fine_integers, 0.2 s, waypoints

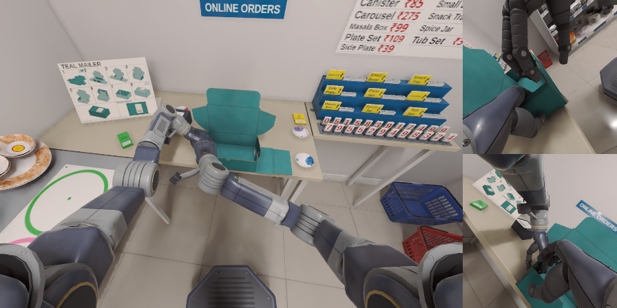R 525 117 952, 42 12 -90, 86 26 43, 51, tips 15 14 124, 21 80 125, 4 80 125, -12 81 122, -27 83 109. L 613 127 874, 1 -9 -100, 13 99 -9, 3, tips 16 -47 119, 21 -65 124, 4 -65 123, -12 -66 121, -27 -67 109. Base. Head 0 50. Camera 107 1 1471, 64 0 -77, 0 -100 0
52541,11693,95168,16922,22646,5176,5081,1519,1420,12384,2058,7974,12511,406,8029,12489,-1232,8104,12184,-2749,8287,10904,61294,12734,87353,2052,31210,-1351,327,1648,-4673,11904,2104,-6456,12360,447,-6544,12317,-1196,-6572,12061,-2731,-6680,10879,0,0,0,-16,8739

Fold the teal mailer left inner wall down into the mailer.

52839,12250,94946,16913,22666,5206,5141,1531,1376,12387,2054,7997,12512,407,8050,12493,-1300,8112,12180,-2764,8358,10906,61055,12602,86040,2019,31332,-1210,46,1885,-6529,10937,2050,-5205,12023,455,-6073,12177,-1181,-6288,11995,-2750,-6634,10868,1,7,1,-13,8735
